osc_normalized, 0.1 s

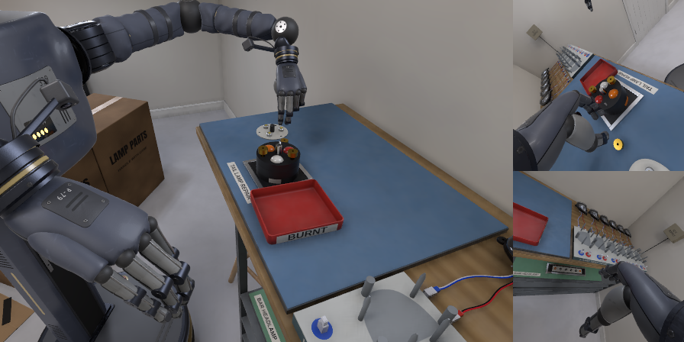R 430 -262 208, 0 0 -100, 100 0 0, 96, tips 15 -12 123, 21 106 124, 4 106 125, -13 107 122, -28 104 102. L 535 326 133, 0 1 -100, -28 96 0, 30, tips 15 -24 124, 24 -69 126, 6 -70 126, -10 -40 65, -21 -39 60. Base. Camera 595 -430 497, -14 79 -59, 98 18 1

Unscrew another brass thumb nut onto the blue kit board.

[0.000, 0.000, 0.000, 0.000, 0.000, 0.000, -1.00, 0.000, 0.000, 0.000, 0.000, 0.000, 0.000, 0.000, 0.000, 0.000, 0.000, 0.000, 0.000, 0.000, 0.000, 0.000, -0.018, -0.072, 0.015, 0.001, -0.002, -0.322, 0.37, 0.000, 0.000, 0.000, 0.000, 0.000, 0.000, 0.000, 0.000, 0.000, 0.000, 0.000, 0.000, 0.000, 0.000, 0.000, 0.000, 0.000, 0.000]
